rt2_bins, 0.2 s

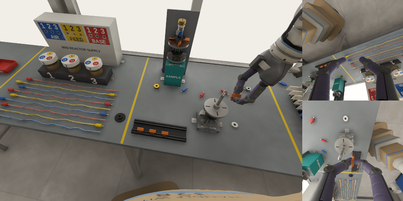R 297 -330 234, 8 18 -98, -92 39 -1, 0, tips 0 -5 145, 0 9 145. L 336 309 270, 18 -19 -97, 71 70 0, 33, tips 0 25 146, 0 -25 147. Base. Head -14 52. Camera 91 -18 567, 60 -15 -79, -24 -97 0

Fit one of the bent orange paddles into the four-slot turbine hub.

0 134 110 114 129 129 130 255 128 128 128 128 128 128 128 128 128 128 128 128 186 128 128 128 128 128 128 128 128 128 128 128
